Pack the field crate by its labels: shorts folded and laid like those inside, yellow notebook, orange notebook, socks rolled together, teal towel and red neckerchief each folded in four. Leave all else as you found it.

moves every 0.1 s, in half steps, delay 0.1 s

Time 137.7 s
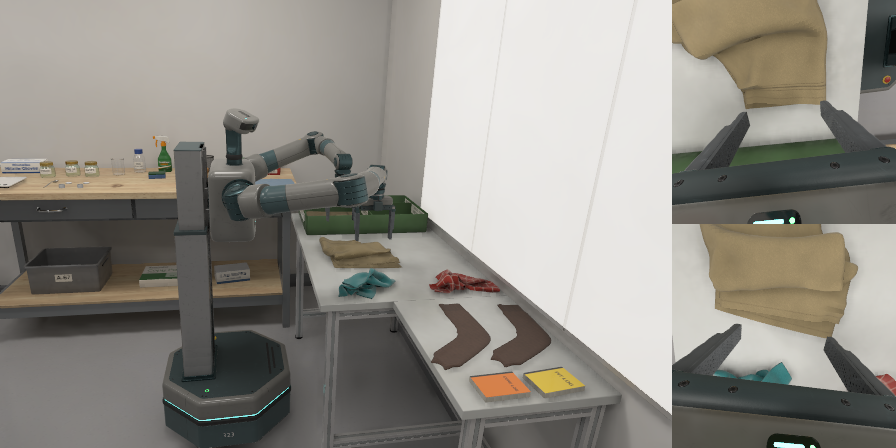C518 R549661692501600500598499521128e520590612 L517661754500600500402500479110e480585830

hold
hold
R493520509 L500520484
R490542518 L501544467
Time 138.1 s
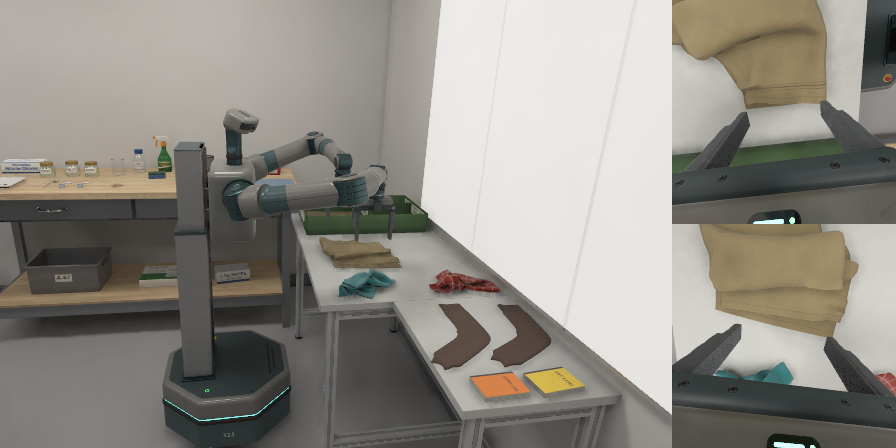C518 R549661692501600500598499520128e520590612 L517662753500600500402500480110e481585830

R487562522 L502562453e537528462
R487568524 L503568451
R485568524 L501568449
R483568525e513530522 L501566451
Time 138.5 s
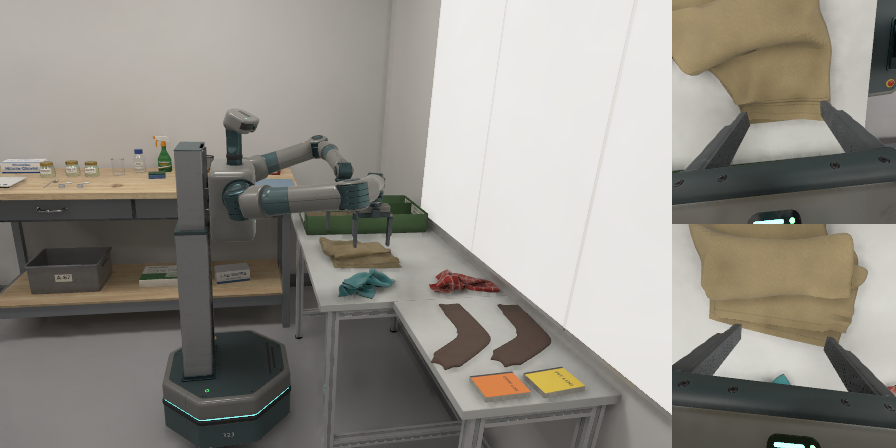C518 R547671695500600500598500520128e522594614 L518671746500600500402500480110e485589825

R486560518 L501560465
R491554509 L499554482
R496548503 L497548494
R498544500 L498544498
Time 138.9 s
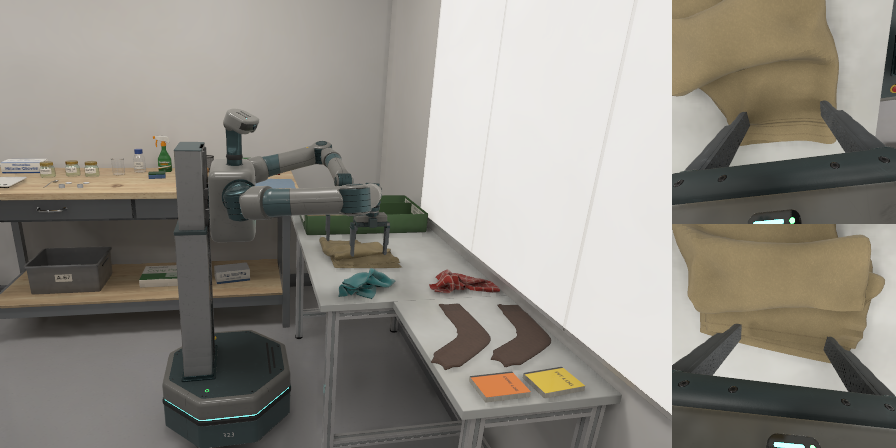C518 R546681698500600500598500521128e524599617 L518681741500600500402500479110e490595819

R498536500 L498534500
R498528500 L498526502
R498520500 L498520500
R498516498 L498516502
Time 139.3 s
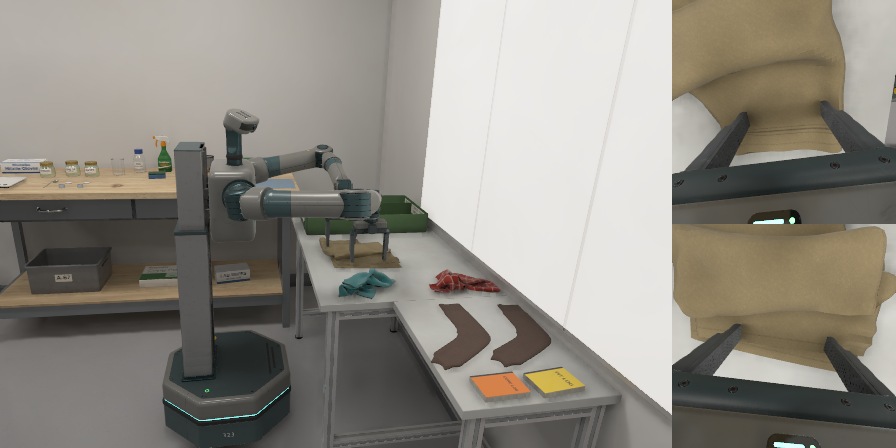C518 R546688698500600500598500521128e524603617 L518688741500600500402500480110e491600819

R500510488 L495510509
R503504477 L493506519
R505500467 L492502527
R507500463 L492502529e487500522
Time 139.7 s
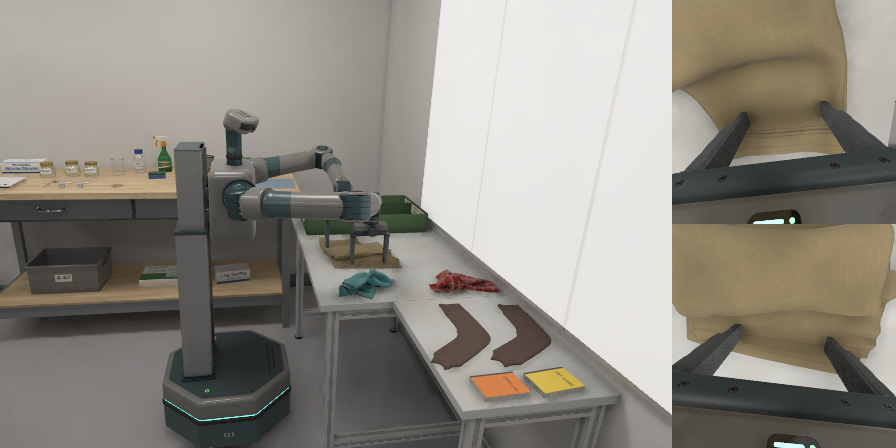C518 R546689696500600500598500521128e524604616 L517689743500600500402500480110e491601820

R509500462 L492502531e487496520
R509500462 L490502532
R507500463 L490502532
R507500463 L491502534
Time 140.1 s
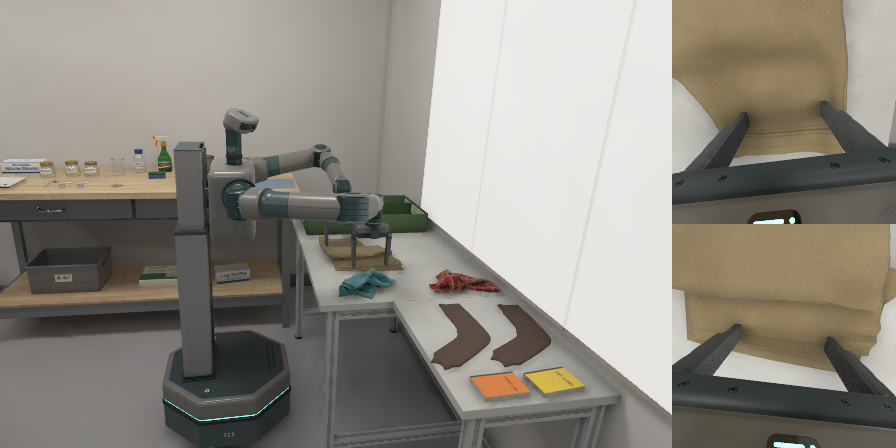C518 R548689689500600500598500520128e522605611 L516689747500600500402500480110e488600824

R507500463 L491502534
R507500463 L491502534
R507500463 L490502532
R507500461e489496477 L490502532
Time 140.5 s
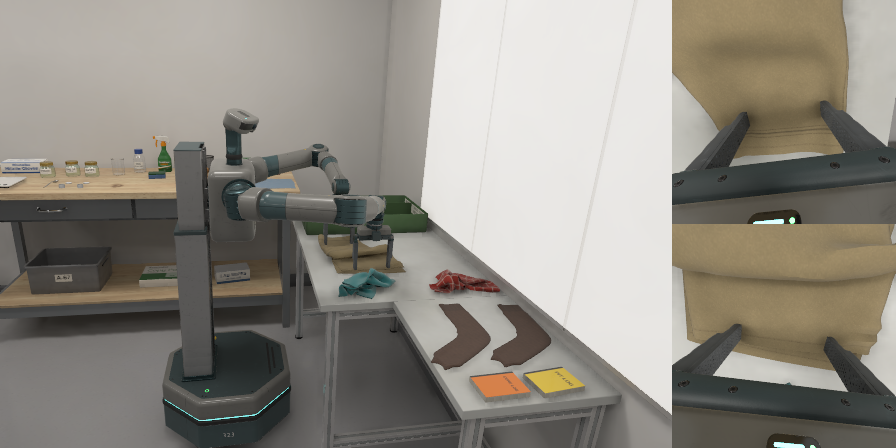C518 R549689683500600500598500521128e520605605 L515689752500600499402500479110e485600829

R507500463e489498477 L490502532
R507498463 L493502533
R507500463 L493502533
R507494463 L492496531
